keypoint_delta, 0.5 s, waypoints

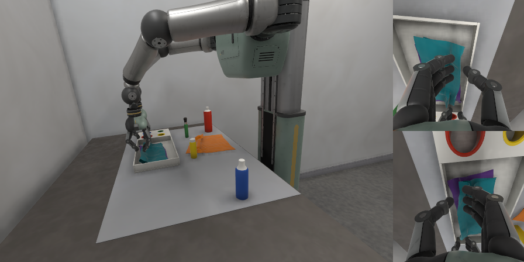R -321 311 985, 1 100 0, 97 -1 23, 16, tips 0 -18 145, 23 16 147, 0 16 146, -23 16 147. L -279 313 813, 1 100 -1, -97 0 -23, 16, tips 0 18 145, 23 -16 146, 0 -16 146, -23 -16 146. Base. Camera 394, -2 30 95, 100 8 0

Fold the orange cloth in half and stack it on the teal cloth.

R500498499496500500504500502t500500500i500500501m500499501r500500500 L499499499498501501506500502t500501500i500500500m500500500r500500500 B499500498
